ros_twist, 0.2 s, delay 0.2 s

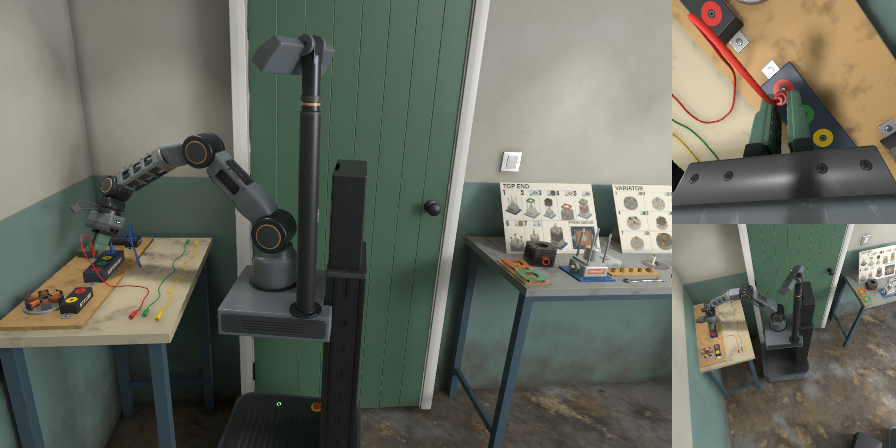R 610 20 117, 17 47 -87, 94 -35 -1, 10. Base. Camera -180 1186 631, 4 -95 -32, -100 -6 5

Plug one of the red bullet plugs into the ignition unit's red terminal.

twist: {linear: {x: -0.002, y: -0.001, z: -0.008}, angular: {x: 0.00, y: 0.00, z: 0.00}}
gripper: {position: 0.000}
cmd_vel: {linear: {x: 0.000, y: 0.000}, angular: {z: 0.00}}
